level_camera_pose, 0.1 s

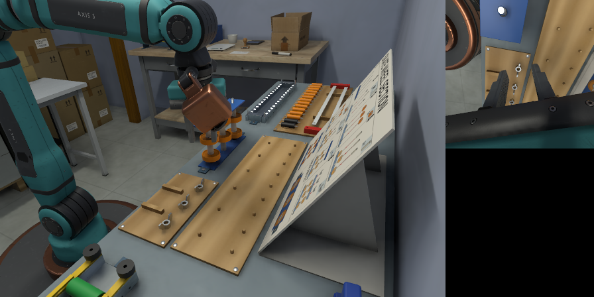R -62 280 554, 1 100 1, 100 -1 -7, 38. Camera 397, -3 49 87, 100 6 0
R485570389501600501600499493038

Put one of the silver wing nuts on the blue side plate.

R483576384500600500591500458038
